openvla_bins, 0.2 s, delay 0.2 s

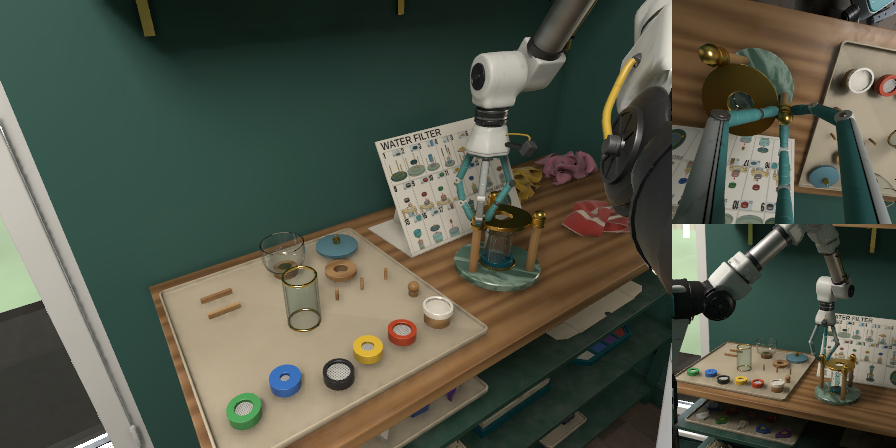R 305 -12 884, 6 88 47, -98 13 -12, 20, tips 0 -16 198, 15 9 199, -14 9 198. Base. Camera 575, -6 -88 -47

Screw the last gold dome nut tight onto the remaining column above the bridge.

128 128 128 132 200 166 8 128 128 128 127 128 128 128 128 128 128 128 128
